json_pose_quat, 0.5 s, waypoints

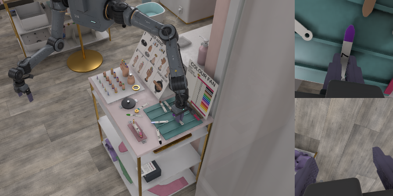R 526 -261 697, 0 0 -100, 0 -100 0, 94. L 267 771 812, 0 0 -100, -90 44 0, 13. Base. Camera 1297 1164 2097, -60 -36 -71, -51 86 0
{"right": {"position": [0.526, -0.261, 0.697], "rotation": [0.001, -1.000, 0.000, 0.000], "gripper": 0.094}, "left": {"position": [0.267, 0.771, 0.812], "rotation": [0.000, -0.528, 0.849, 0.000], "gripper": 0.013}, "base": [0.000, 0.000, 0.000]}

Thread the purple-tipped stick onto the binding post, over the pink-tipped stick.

{"left": {"position": [0.305, 0.730, 0.832], "rotation": [0.002, -0.791, 0.612, 0.001], "gripper": 0.000}}
